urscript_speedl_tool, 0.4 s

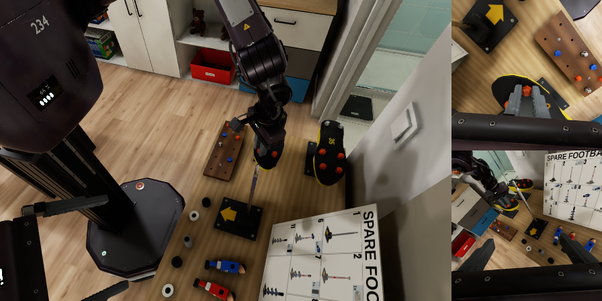R -165 335 84, 68 56 48, 35 33 -88, 110. L 99 520 385, 0 100 0, -41 0 91, 16. Base. Camera 669, 0 81 59, 100 0 0

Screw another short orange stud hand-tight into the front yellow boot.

speedl(in_tool([0.000, 0.000, 0.000, 0.00, 0.00, 0.00]), a=5) # right
rq_move(0) # right
speedl(in_tool([0.000, 0.000, 0.000, 0.00, 0.00, -0.25]), a=5) # left
rq_move(199) # left
set_base([0.000, 0.000, 0.000])
